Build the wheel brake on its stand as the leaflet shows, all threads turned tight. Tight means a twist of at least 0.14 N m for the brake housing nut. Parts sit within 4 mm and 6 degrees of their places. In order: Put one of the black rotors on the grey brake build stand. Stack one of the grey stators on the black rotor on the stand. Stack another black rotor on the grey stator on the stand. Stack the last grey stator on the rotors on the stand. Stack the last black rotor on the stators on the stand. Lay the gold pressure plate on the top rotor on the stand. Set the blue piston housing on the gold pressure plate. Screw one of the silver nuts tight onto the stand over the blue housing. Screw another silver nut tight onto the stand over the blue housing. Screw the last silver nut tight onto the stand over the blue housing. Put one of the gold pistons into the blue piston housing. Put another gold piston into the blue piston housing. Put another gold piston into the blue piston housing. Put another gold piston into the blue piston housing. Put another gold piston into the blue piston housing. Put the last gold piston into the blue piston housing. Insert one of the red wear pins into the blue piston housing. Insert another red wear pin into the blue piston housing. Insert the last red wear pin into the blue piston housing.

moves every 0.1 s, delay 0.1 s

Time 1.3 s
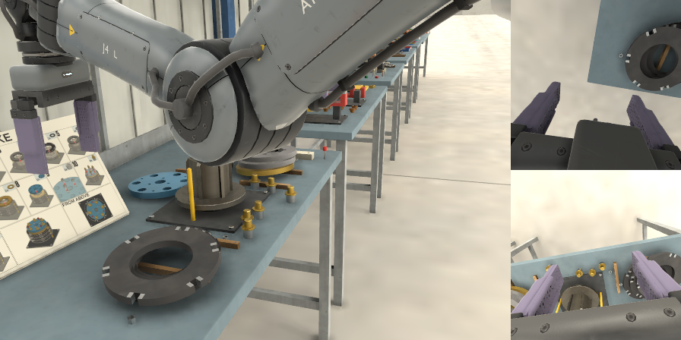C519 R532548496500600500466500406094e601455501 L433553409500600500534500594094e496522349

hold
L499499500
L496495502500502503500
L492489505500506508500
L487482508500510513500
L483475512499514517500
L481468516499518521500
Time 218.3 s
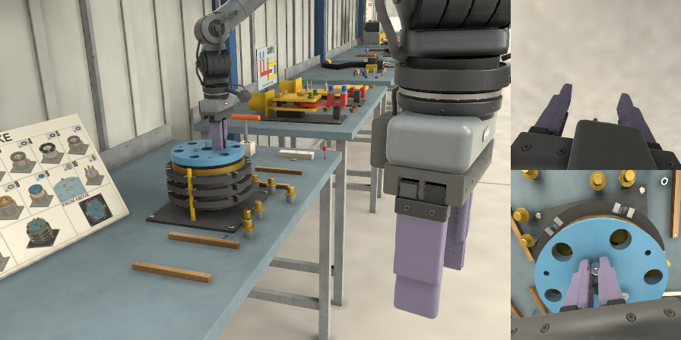C519 R470592556500600499456499410013e525478580 L533555329500600500554500584064e601462349

R499500502501501500500
hold
hold
R499500501500512500500
R500500501500524500500
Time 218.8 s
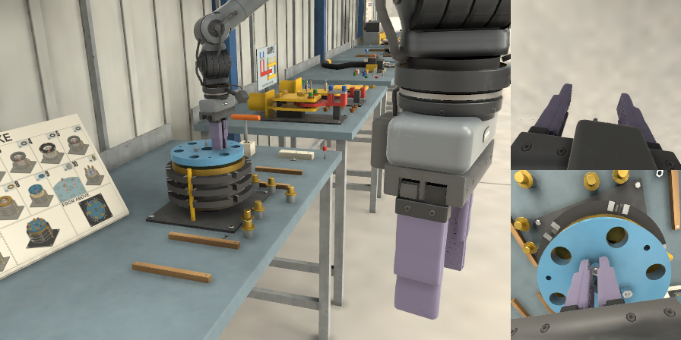C519 R470592556500600500451500413012e525479580 L533555329500600500554500584064e601462349

R500500502501518500500
hold
hold
R500500502500513500500e505507501
R500500502500523500500
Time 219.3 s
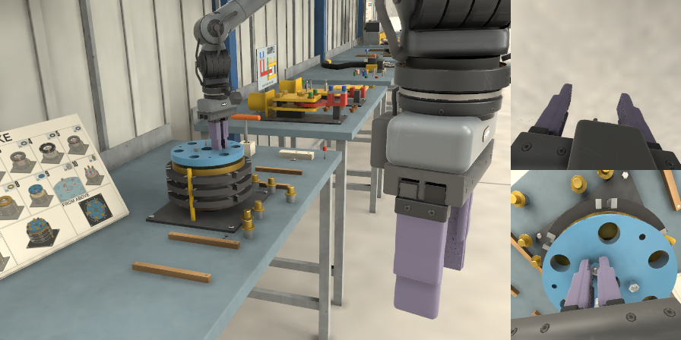C519 R470592556500600500434500425012e526480580 L533555329500600500554500584064e601462349

R500500502501517500500
hold
hold
R500500502500501500511
hold
hold
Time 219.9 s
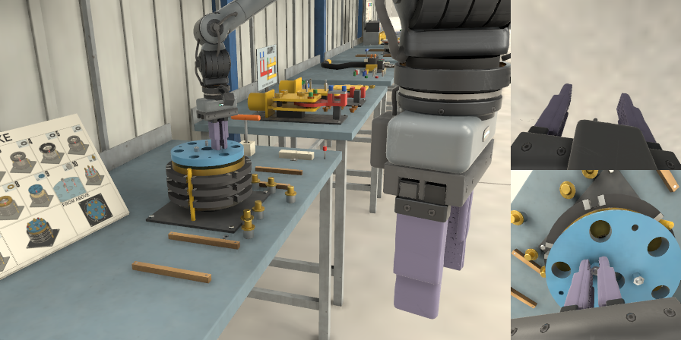C519 R470592556500600500419500441012e528483580 L533555329500600500554500584064e601463349

hold
hold
hold
R500499499500500500519
R500492498500497500500
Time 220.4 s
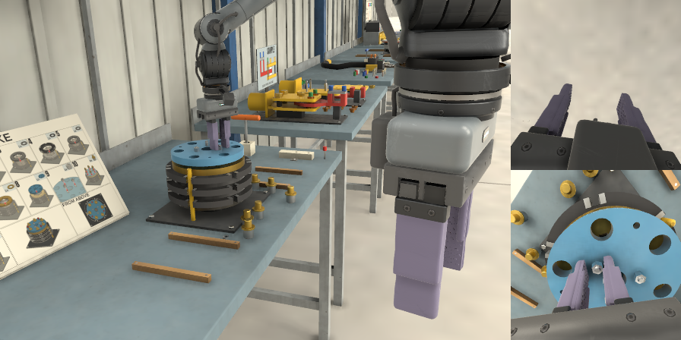C519 R470592557500600500419500441023e528483580 L533555329500600500554500584064e601463349

R500486497500493500500
R501488495500488500500
R501494493500483500500
R501497492500481500500
R501498493500481500500e497497499
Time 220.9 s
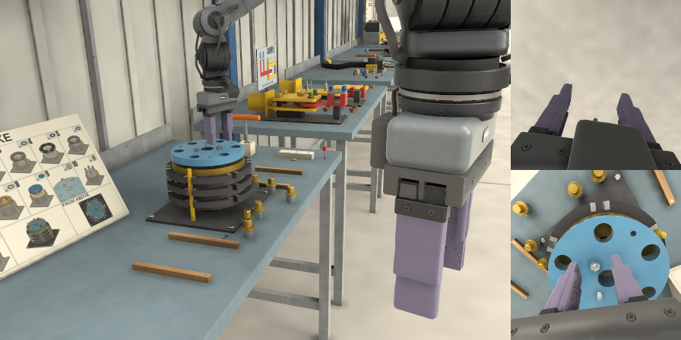C519 R471587555500600500431500428042e528479580 L533555329500600500554500584064e601463349

R501498493500481500500
R501498492500481500500
R501499492500482500500
R501499493500482500500
R502499493500481500500
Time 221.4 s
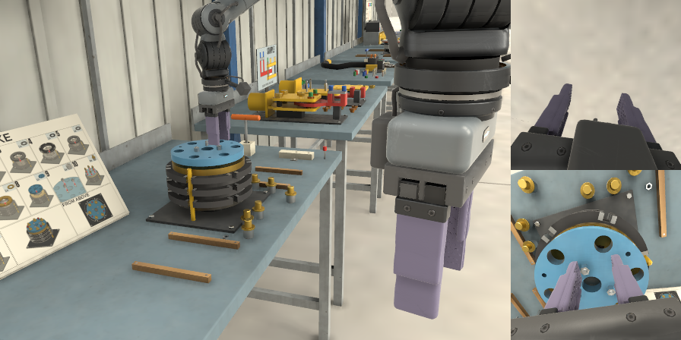C519 R471586550500600500464500407042e524475580 L533555329500600500554500584064e601463349

R502499492500481500500e497499499
R501499492500482500500
R501499492500482500500
R501499492500481500500
R501500492500481500500
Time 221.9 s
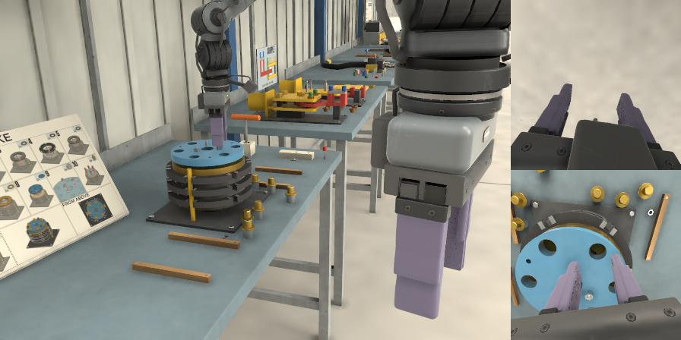C519 R472586546500600500497500400042e523474579 L533555329500600500554500584064e601463349

R502500493500482500500
R502500493500482500500
R501500492500482500500e496498499
R501500492500481500500e496499499
R502500492500481500500e495499498
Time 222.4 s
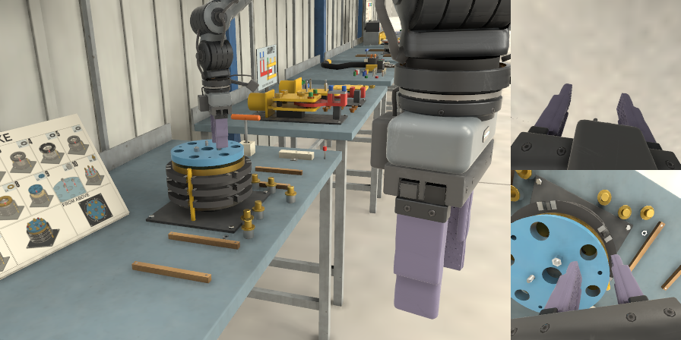C519 R472585541500600500536500407042e519472578 L533555329500600500554500584064e601462349

R501500493500482500500
R501500493500482500500
R501501493500481500500
R501501493500481500500
R502501493500482499500
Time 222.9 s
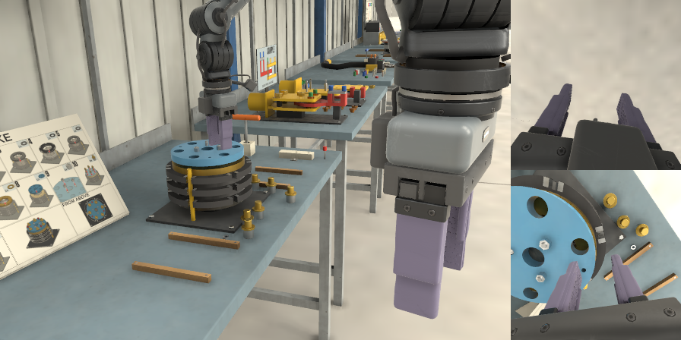C519 R473586538499600500564500423042e516470577 L533555329500600500554500584064e601463349

R501502493500482500500e495502498
R501502493500481500500
R502502494500481500500
R501503494500482500500
R501503494500482500500
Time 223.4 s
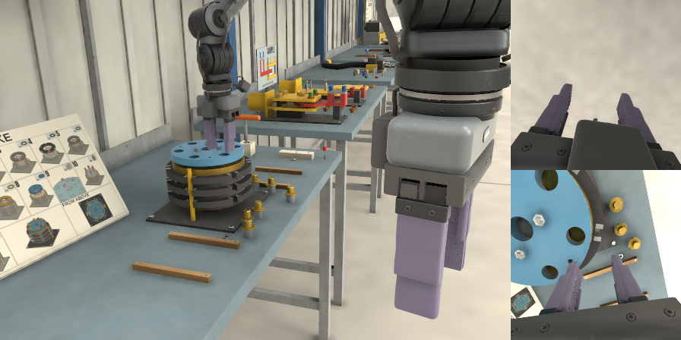C519 R473587533500600500589500454042e511469575 L533555329500600500554500584064e601463349

R501503494500482500500
R501504494500482500500
R501504494500481500500e495502498
R501504495500481500500
R501505495500482500500
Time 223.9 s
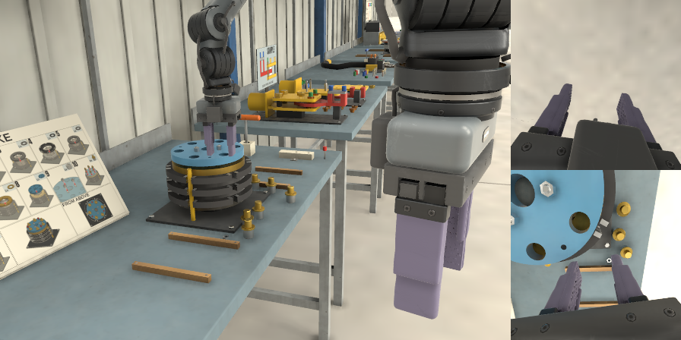C519 R474589530500600500599500485042e508469574 L533555329500600500554500584064e601463349

R501505495500482500500
R501505495500481500500
R501505495500481500500
R501506496500482500500
R500506496500482500500e493503496
